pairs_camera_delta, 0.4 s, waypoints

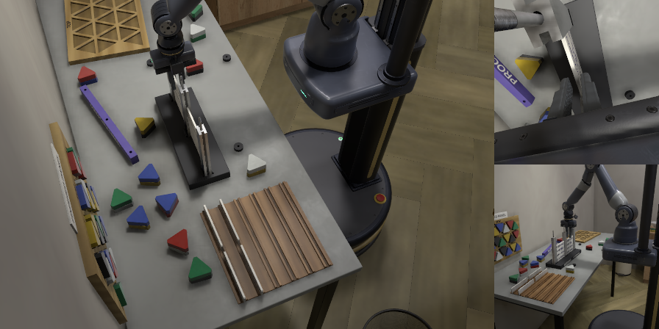R -194 -226 1390, 1 58 82, 93 -30 21, 16. Base. Camera 1167, -1 -57 -82

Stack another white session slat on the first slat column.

position x=-56 y=+6 z=-32 | base forward=+0 left=+0 turn_left=+0.0
